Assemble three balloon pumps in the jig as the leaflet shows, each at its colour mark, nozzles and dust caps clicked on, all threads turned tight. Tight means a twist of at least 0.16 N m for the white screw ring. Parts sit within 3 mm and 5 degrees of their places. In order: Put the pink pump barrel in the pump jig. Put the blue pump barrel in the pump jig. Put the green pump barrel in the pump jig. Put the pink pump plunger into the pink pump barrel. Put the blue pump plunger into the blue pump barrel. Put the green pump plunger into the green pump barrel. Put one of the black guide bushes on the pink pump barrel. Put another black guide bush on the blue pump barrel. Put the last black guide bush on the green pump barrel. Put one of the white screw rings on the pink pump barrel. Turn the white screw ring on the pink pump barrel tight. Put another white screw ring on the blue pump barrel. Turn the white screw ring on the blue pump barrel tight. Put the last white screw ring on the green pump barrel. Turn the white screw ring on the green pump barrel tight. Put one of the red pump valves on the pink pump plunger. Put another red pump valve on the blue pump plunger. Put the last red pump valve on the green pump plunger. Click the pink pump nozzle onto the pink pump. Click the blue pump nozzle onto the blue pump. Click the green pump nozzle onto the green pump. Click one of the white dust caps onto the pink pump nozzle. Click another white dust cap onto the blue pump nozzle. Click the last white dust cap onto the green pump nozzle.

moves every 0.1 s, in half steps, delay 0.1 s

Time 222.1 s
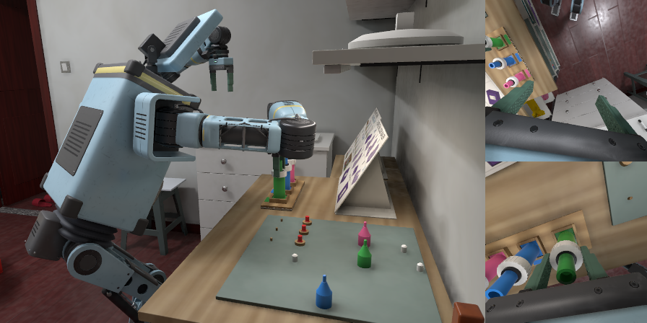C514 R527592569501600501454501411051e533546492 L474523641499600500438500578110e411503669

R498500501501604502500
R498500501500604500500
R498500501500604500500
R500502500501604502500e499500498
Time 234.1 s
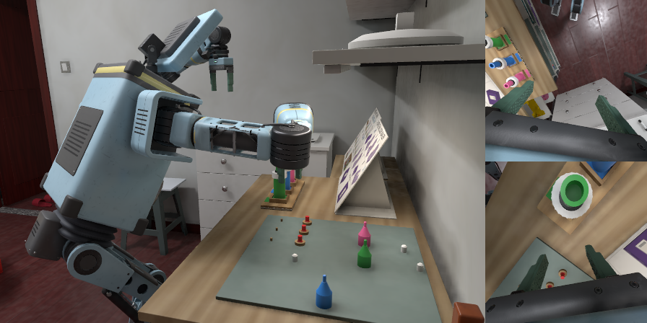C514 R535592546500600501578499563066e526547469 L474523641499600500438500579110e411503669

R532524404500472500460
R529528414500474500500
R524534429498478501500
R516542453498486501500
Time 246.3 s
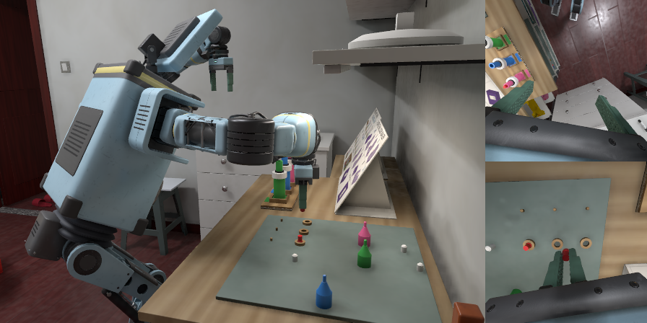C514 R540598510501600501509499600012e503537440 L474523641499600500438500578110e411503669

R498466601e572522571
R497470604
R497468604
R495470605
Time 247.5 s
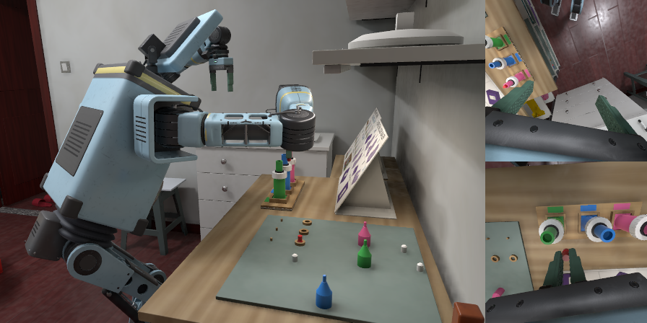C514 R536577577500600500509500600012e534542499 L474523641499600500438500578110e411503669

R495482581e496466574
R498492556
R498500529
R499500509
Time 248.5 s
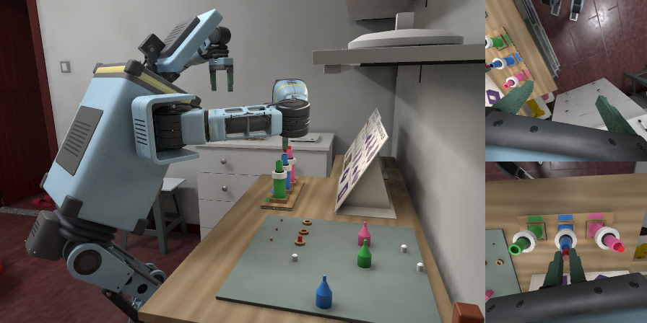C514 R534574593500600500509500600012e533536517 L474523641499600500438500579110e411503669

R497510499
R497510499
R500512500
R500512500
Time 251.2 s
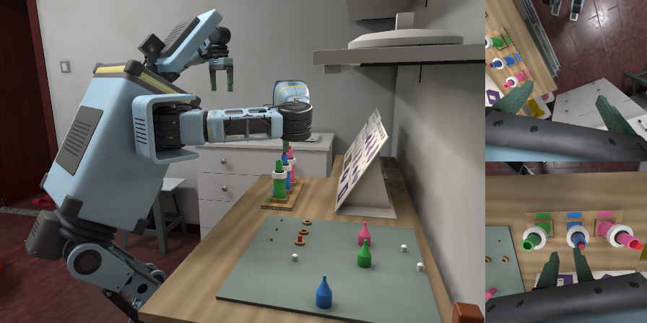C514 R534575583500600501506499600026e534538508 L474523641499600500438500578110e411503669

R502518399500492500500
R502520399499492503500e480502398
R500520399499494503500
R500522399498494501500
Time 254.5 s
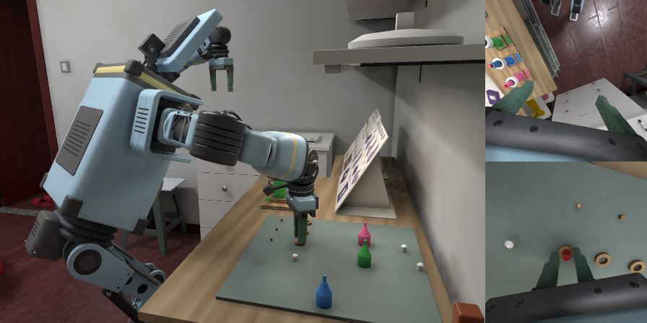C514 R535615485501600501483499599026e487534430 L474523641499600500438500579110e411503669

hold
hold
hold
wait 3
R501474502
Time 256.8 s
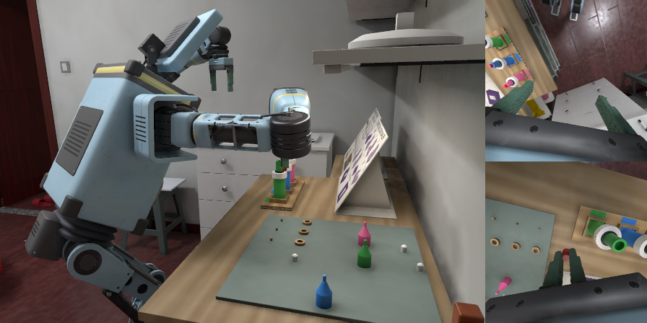C514 R530579549500600500483500599012e527540471 L474523641499600500438500578110e411503669

R493474593
R494484573e518488575
R496494551
R497498527
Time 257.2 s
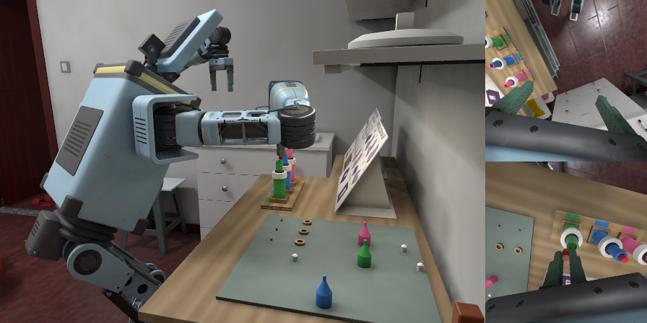C514 R528574567500600500483500598012e533538491 L474524641499600500438500578110e411503669

hold
hold
hold
R500502500
R497506499
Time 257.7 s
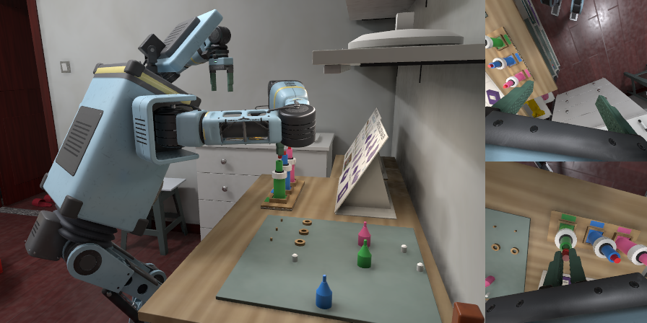C514 R528574569500600501483499599012e533538494 L474523641499600500438500579110e411503669

R497508499
R497510499
R498510501
R500510500
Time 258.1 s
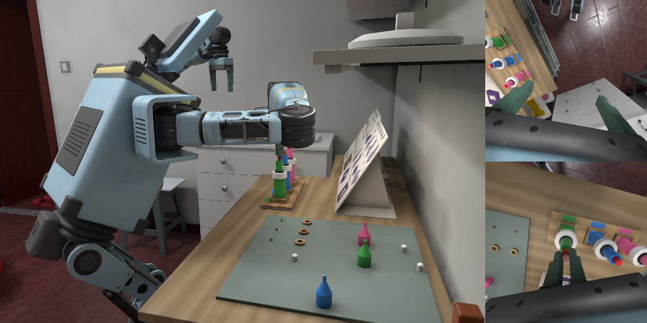C514 R527576569500600501483499598012e533539494 L474523641499600500438500579110e411503669

R500510500
R499510498
R499508498
R500508500
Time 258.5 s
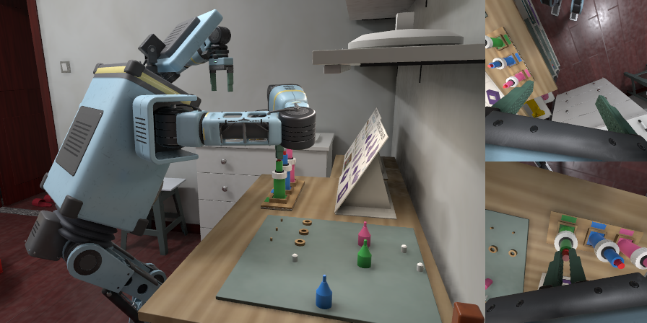C514 R527578569500600501483499598012e533540493 L474523641499600500438500578110e411503669

R500510500
R500510500
R500508500
hold
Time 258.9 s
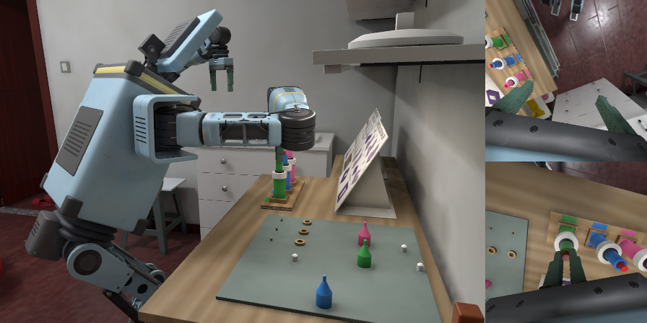C514 R527579569500600501483499598012e533540493 L474523641499600500438500578110e411503669

R500500500
hold
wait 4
R500500500500500500514
hold
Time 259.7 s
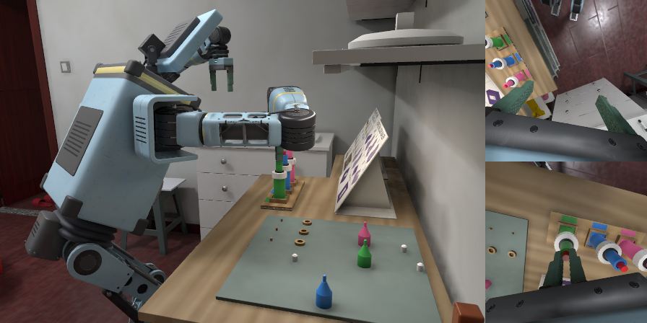C514 R527579569500600501483499598012e533540493 L474523641499600500438500578110e411503669

hold
hold
hold
hold
R502480495500500500522
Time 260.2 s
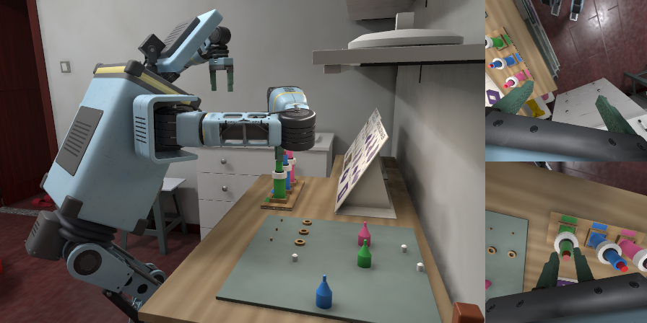C514 R527579569500600501483499598026e533540493 L474523641499600500438500578110e411503669

R508462486
R521468464
R533488442
R541508424
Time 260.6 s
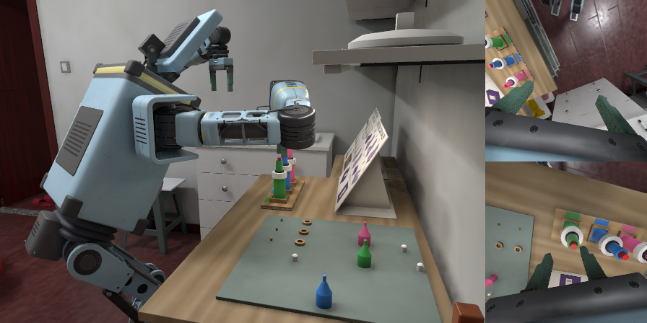C514 R530574564500600501483499598048e533538490 L474523641499600500438500578110e411503669

R545522416
R549528415
R549530415
R549530415
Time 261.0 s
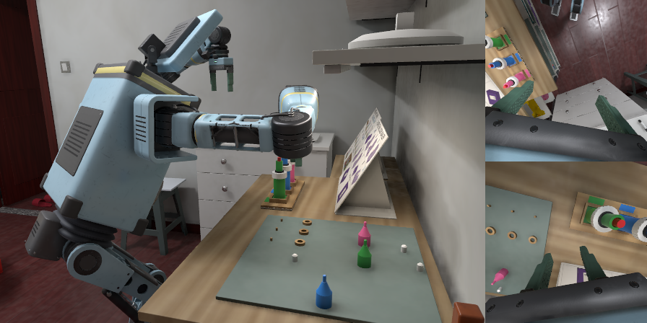C514 R541578546500600501483499598048e528540473 L474523641499600500438500579110e411503669

R548528413
R548526413
R548524413
R549520415
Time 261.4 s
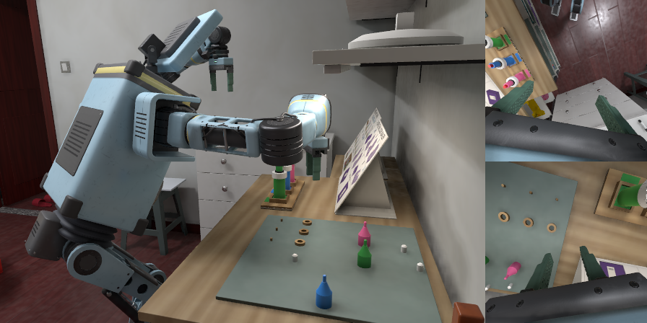C514 R551584527500600501483499598048e520541459 L474523641499600500438500579110e411503669

R550518412
R550516412
R550514412
R552510412
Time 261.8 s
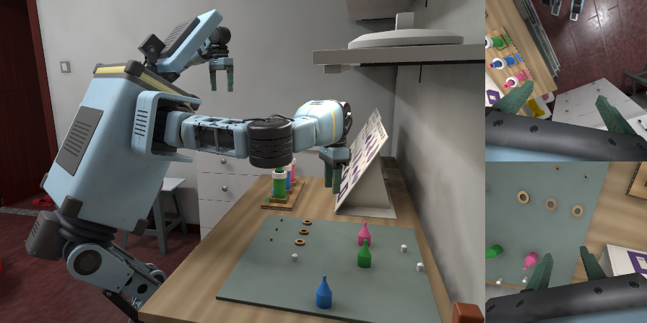C514 R563588508500600501483499598048e513540450 L474523641499600500438500578110e411503669

R552510412
R551512414
R544518421
R531528441
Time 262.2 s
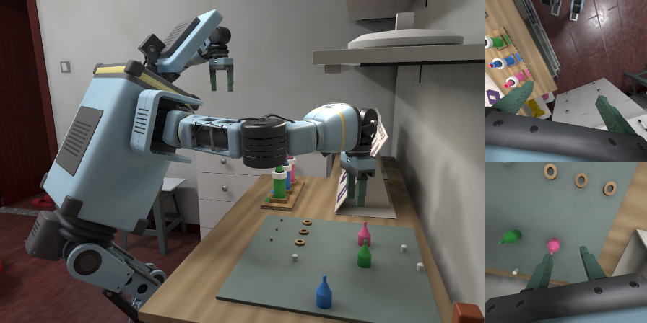C514 R574591490500600501483499598048e510540446 L474523641499600500438500578110e411503669

R519532467
R509522486
hold
hold
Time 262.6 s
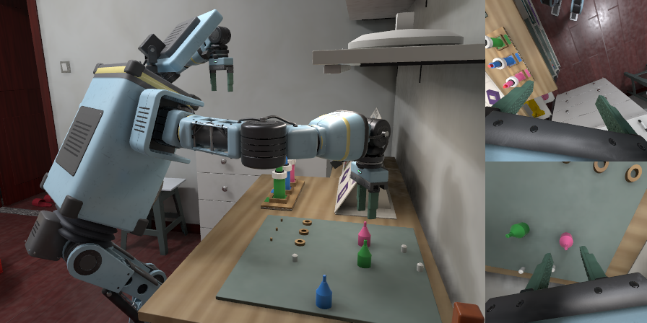C514 R578596483500600501483499598048e510540446 L474523641499600500438500578110e411503669

hold
R498518501
R498538501
R500548500
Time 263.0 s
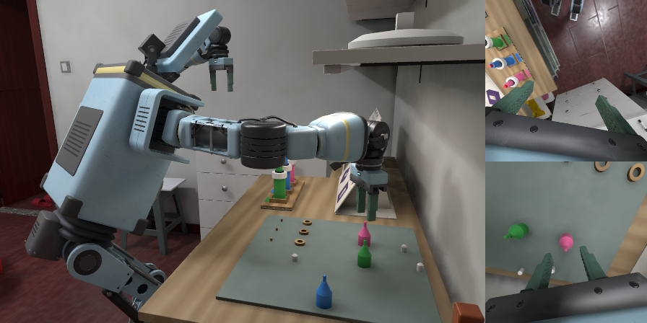C514 R578599483500600501483499599048e510540446 L474523641499600500438500578110e411503669

R500550500
R500552500
R500552500
R500542500
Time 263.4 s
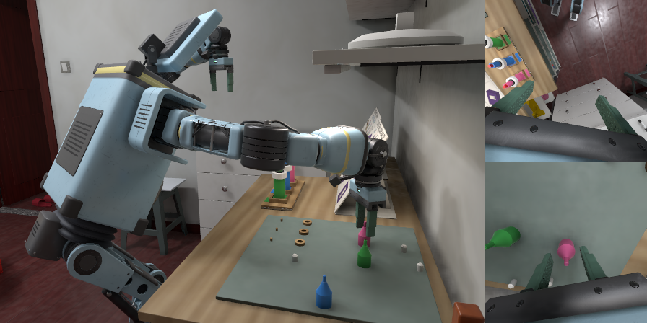C514 R578610483500600501483499599048e510542447 L474523641499600500438500579110e411503669

R500530500
R500516500
hold
hold
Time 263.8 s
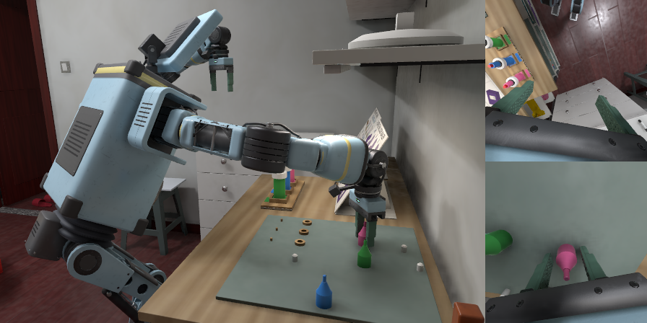C514 R578615483500600501483499599048e511543447 L474523641499600500438500579110e411503669

R500498500500500500460
R500498500500500500460
R500500500500500500460
hold
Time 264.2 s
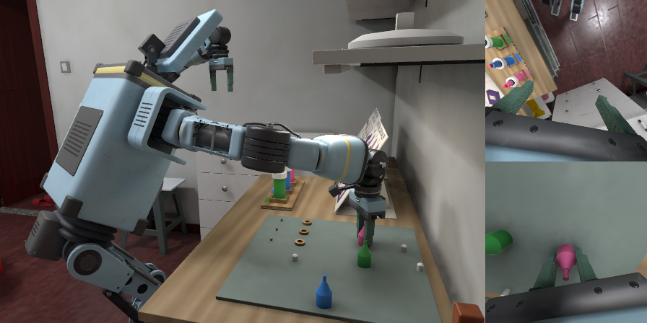C514 R578615483500600501483499599031e511543447 L474523641499600500438500578110e411503669

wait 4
R500472504
R497444514
R491430538
R483432562
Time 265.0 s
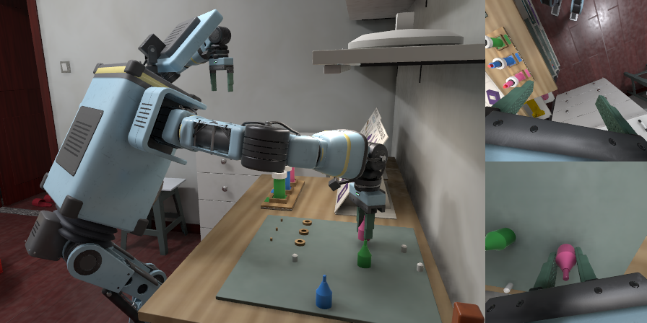C514 R578609484501600501483499599031e510542447 L474523641499600500438500579110e411503669

R480446583
R479462596
R477474601
R476476599e532504539
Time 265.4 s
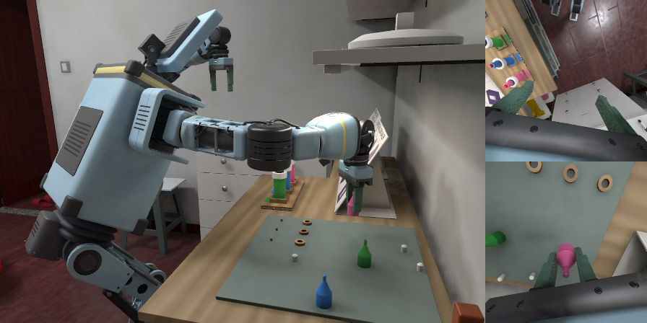C514 R573597501501600501483499599031e514543451 L474523641499600500438500578110e411503669

R474476600
R475476602
R477480601
R477478601
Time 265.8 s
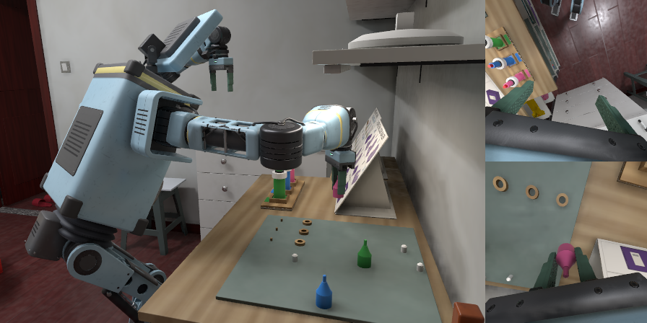C514 R567592523500600501483499599031e521544461 L474523641499600500438500578110e411503669

R476476599
R475476602
R477478601
R477478601e527492582
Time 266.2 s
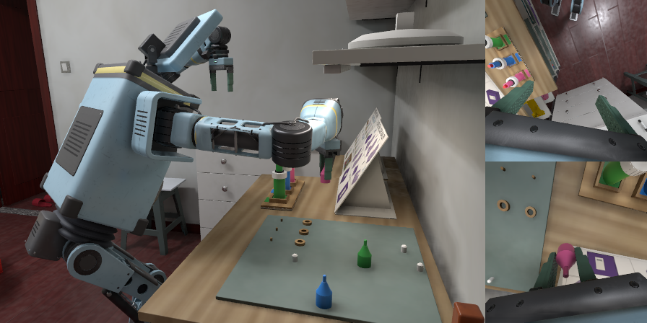C514 R561587545500600501483499599031e528546476 L474523641499600500438500578110e411503669

R475478602
R474476600
R476478599
R477476601
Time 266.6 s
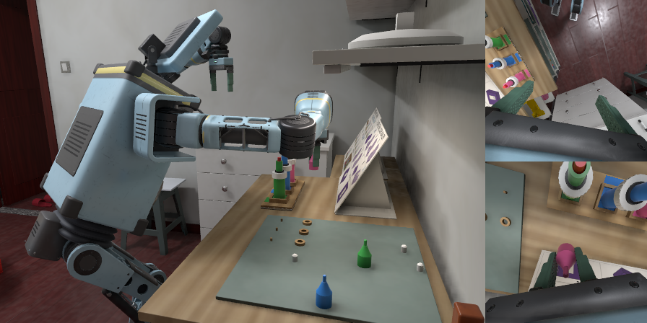C514 R556582566500600500483500599031e533545494 L474523641499600500438500578110e411504669

R475478602e502482594
R475478602e497466591
R476478599e490464592
R476478599
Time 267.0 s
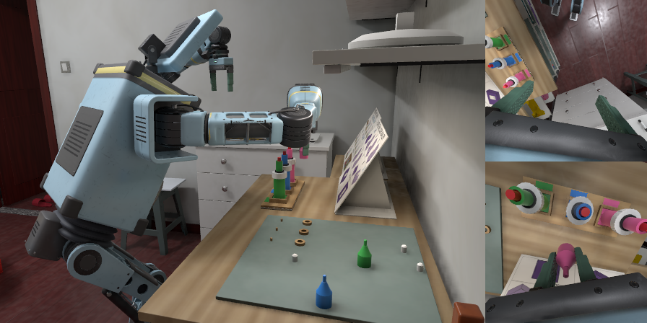C514 R550577588500600500483500599031e533541515 L474523641499600500438500578110e411503669

R474478600
R477482597
R481490578
R487496554
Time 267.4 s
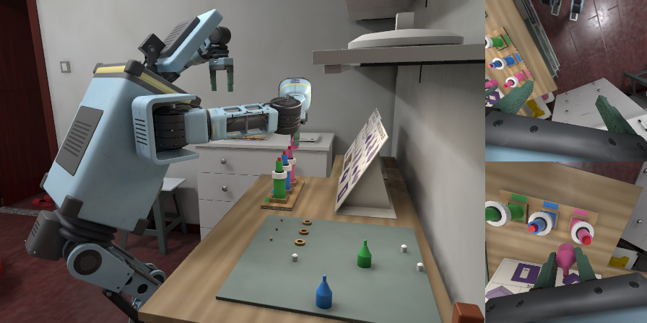C514 R544573610499600500483500599031e528536536 L474523641499600500438499579110e411503669

R494500528
R499500509
hold
hold
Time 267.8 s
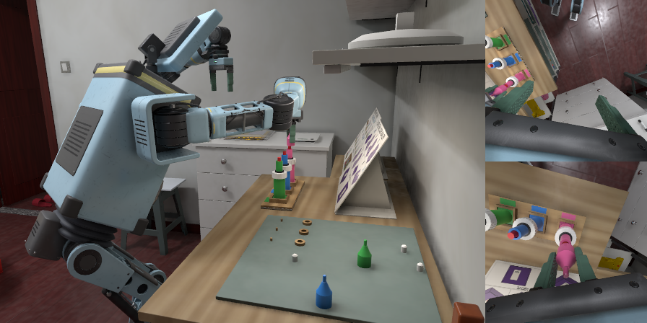C514 R542572617500600501483499598031e524535544 L474523641499600500438500579110e411503669

hold
R500504500
R497510499
R497512499
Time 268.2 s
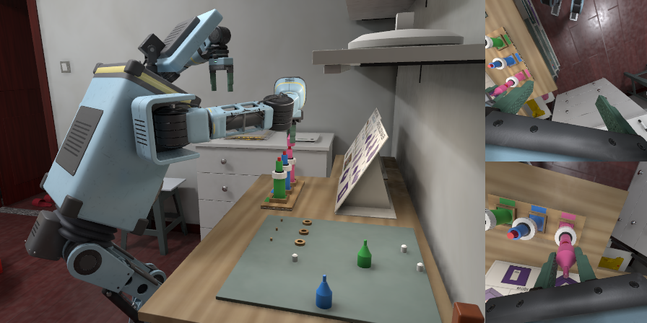C514 R542573617500600501483499598031e524535544 L474523641499600500438500579110e411503669

R497510499
R498510501
R498510501
R497510499499498503500
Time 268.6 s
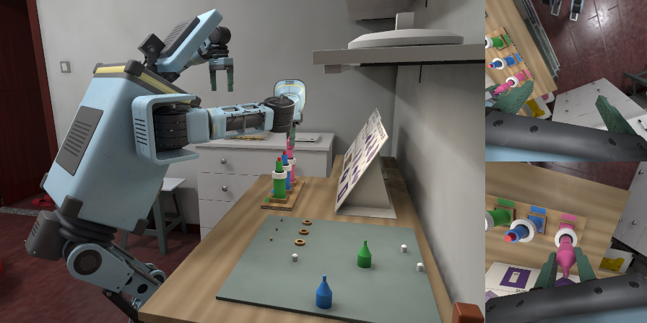C514 R542575617500600501483499599031e525537543 L474523641499600500438500578110e411503669

R497510499
R498512501
R500514500
R502520499
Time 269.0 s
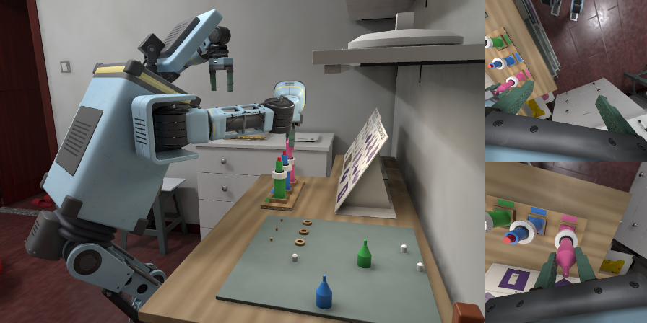C514 R541576617499600500482499598031e524537543 L474523641499600500438500578110e411503669

R502524499
R502528499
R502532499
R503502501500500500500
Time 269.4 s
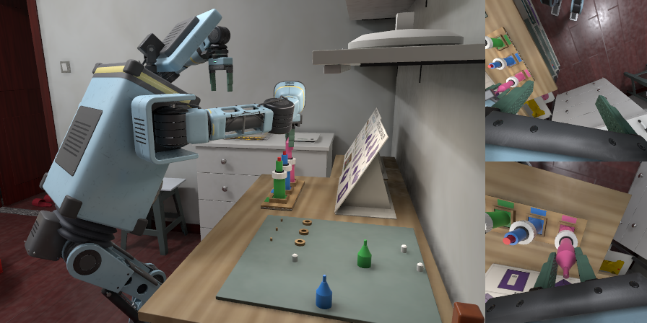C514 R541576617498600501482499598031e525538543 L473523641500600500438500579110e411503669

hold
hold
hold
hold
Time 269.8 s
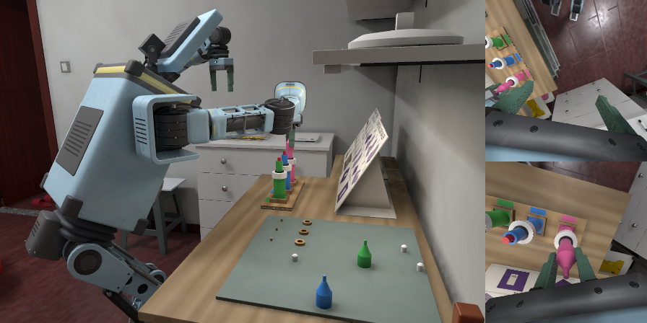C514 R541577617498600501482499598031e525538543 L474523641499600500438500578110e411503669

hold
R502500499499502498500
R502498499499500496500
R501496497
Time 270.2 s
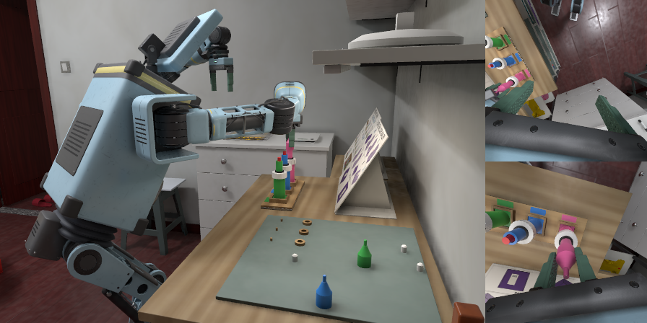C514 R541577617499600500482499598031e525538543 L474523641499600500438500578110e411503669

R500500500501498497500
R500506500
R500512500
R502516499
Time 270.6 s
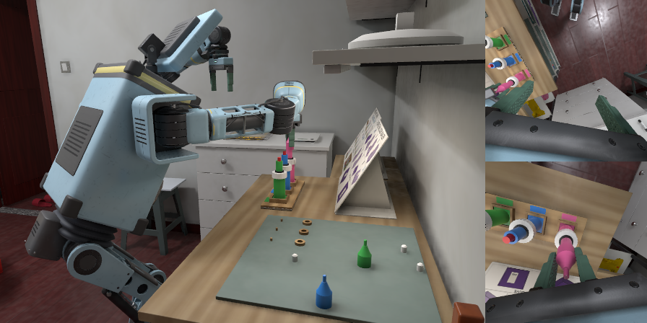C514 R541576617501600501481499598031e525538543 L474523641499600500438500579110e411503669

R502520499498500501500
R502524499
R501528497
R503532497
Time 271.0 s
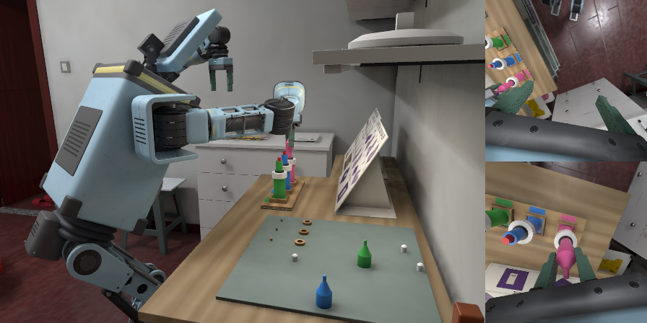C514 R541576617500600502481498598031e525538543 L473523641500600500438500579110e411503669

R506536498
R503504501498500501500
R502502499
hold
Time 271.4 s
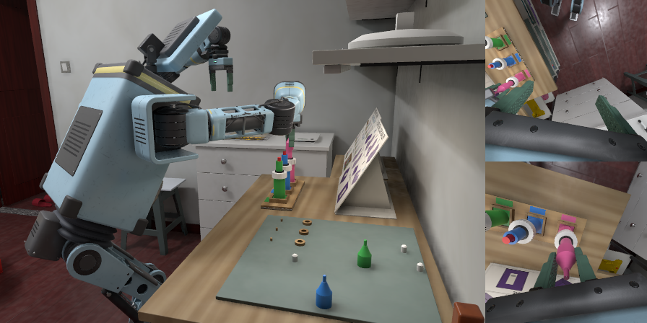C514 R541576617499600502481498598031e525538542 L474524641499600500438500578110e411503669

hold
R500498500499500498500
R500500500
R500500500499500498500
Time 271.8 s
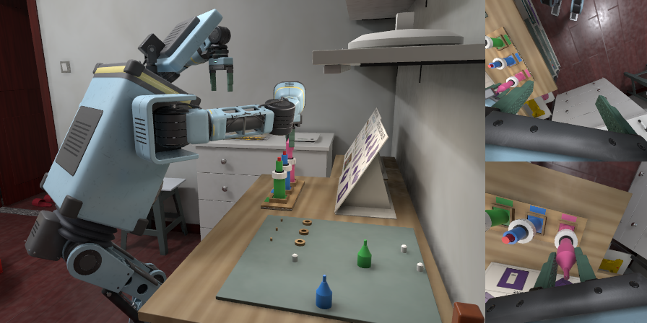C514 R541577617500600501481499598031e525538543 L474523641499600500438500578110e411503669

R499496498500500494500
R495492498500500489500
R495496498501498491500
R499504498
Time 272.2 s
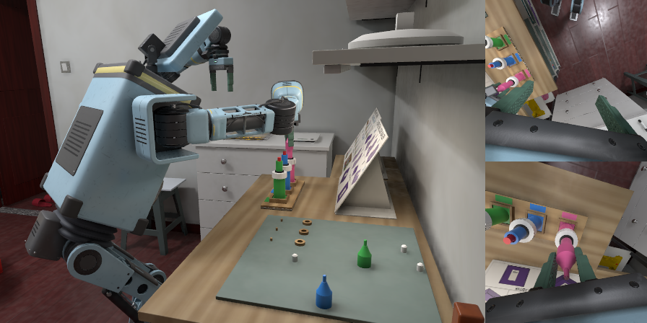C514 R540576617506600501481500598031e525538542 L474523641499600500438500579110e411503669

R502510499
R500512500
R500512500
R500514500
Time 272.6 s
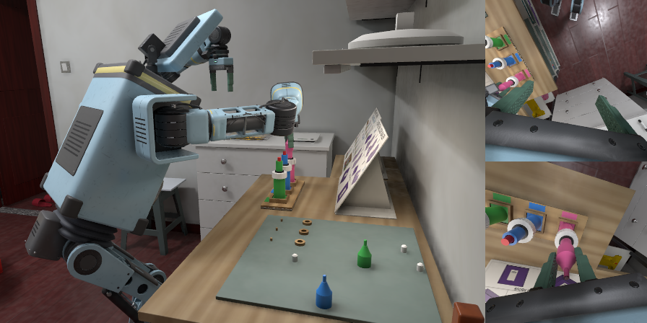C514 R541577617506600502480500598031e526539541 L474523641499600500438500579110e411503669

R500516500
R500518500
R500520500
R499522498
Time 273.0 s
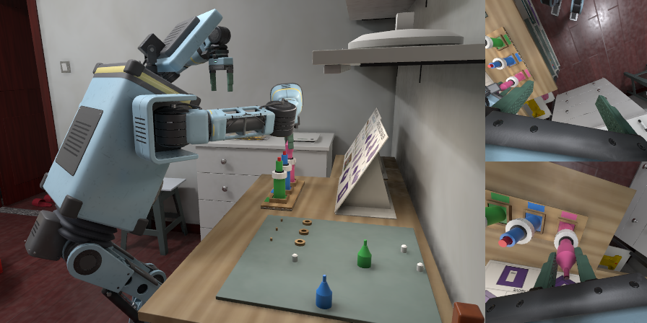C514 R541578617507600502480499598031e526540541 L474523641499600500438500579110e411503669

hold
R502514499
R502504499
R500500500
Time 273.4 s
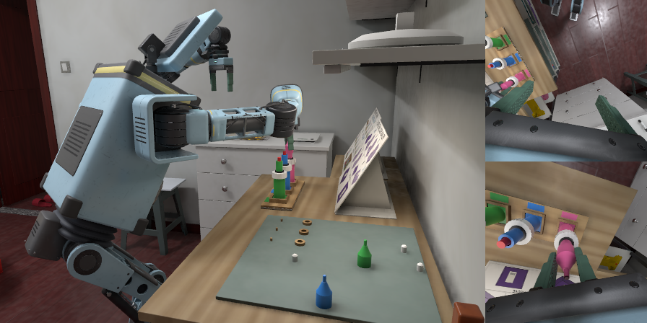C514 R541579617506600502480500598031e526540541 L474523641499600500438500578110e411503669

hold
hold
R500500500500500500516
hold
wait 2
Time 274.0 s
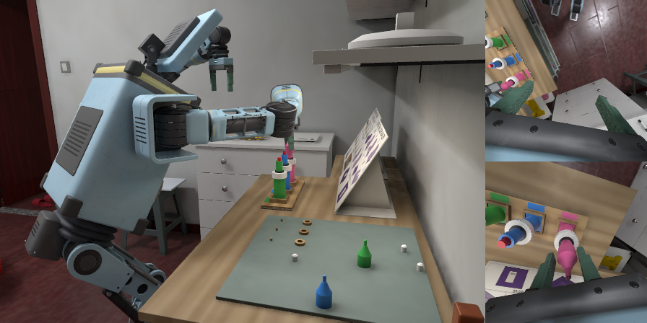C514 R541579617506600502480500598046e526540541 L474523641499600500438500578110e411503669

hold
hold
R499472496
R498442490
R497424471e509450473
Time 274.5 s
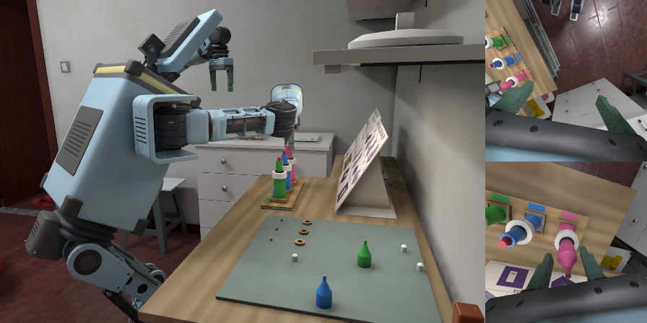C514 R541577617506600502480500598047e526539541 L474523641499600500438500578110e411503669

R496426446e517442450
R496448418e525452420
R495478399499500503500e526474396
R494502391e523484388
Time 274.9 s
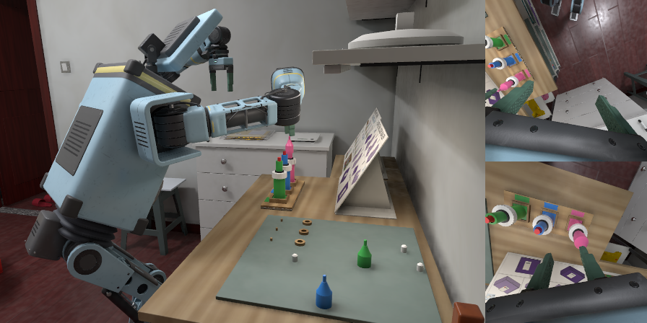C514 R540563606507600502480499598047e529529530 L474523641499600500438500579110e411503669

R494512391e516496387
R493520391499500503500e510510391
R493522391e501516392
R494522391499500503500e493516393
